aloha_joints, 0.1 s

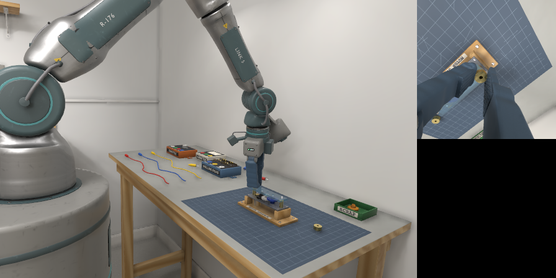R joints 5 38 106 14 29 39, 597 -21 74, 14 10 -99, 82 55 17, 17. Torso joints 243. Base. Camera 35 -644 344, 52 84 -17, 85 -52 4
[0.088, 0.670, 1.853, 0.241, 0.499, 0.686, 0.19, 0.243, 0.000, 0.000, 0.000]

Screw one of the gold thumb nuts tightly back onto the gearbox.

[0.063, 0.659, 1.877, 0.096, 0.439, 1.294, 0.00, 0.243, 0.000, 0.000, 0.000]
